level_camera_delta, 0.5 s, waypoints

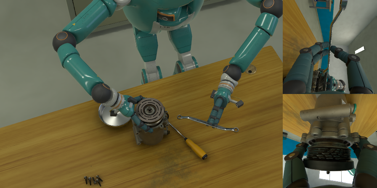R -43 1577 942, 70 72 0, -9 8 99, 113, tips 0 -65 147, 12 68 147, -12 61 147. L 195 1522 877, -41 5 -91, -1 -100 -5, 1, tips 0 9 145, 12 -9 146, -12 -9 146. Camera 1729, -4 83 55, 100 4 0

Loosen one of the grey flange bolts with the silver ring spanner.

R499502500502511500484t500528502i500481505m500477502 L500500499500500500499t500488495i500511495m500512495
